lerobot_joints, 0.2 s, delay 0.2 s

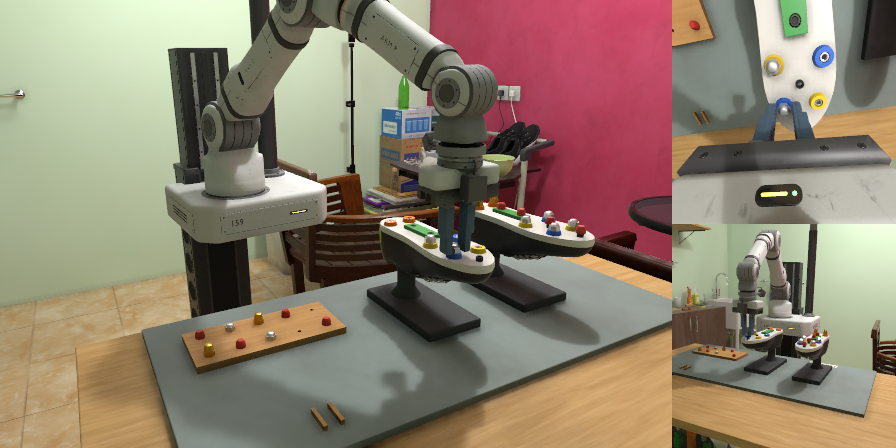R joints -9 47 73 0 60 17, 706 106 183, -1 0 -100, 15 99 0, 22. Torso joints 541. Base. Camera 1236 -423 445, -82 49 -30, 52 85 -2
{"j1.pos": -9.2, "j2.pos": 46.6, "j3.pos": 73.4, "j4.pos": 0.4, "j5.pos": 60.5, "j6.pos": 17.4, "grip.pos": 20, "t1.pos": 541.1, "forward.pos": 0.0, "left.pos": 0.0, "turn_left.pos": 0.0}

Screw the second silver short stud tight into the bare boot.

{"j1.pos": -9.1, "j2.pos": 46.5, "j3.pos": 73.5, "j4.pos": 0.5, "j5.pos": 60.5, "j6.pos": -32.7, "grip.pos": 20, "t1.pos": 541.1, "forward.pos": 0.0, "left.pos": 0.0, "turn_left.pos": 0.0}
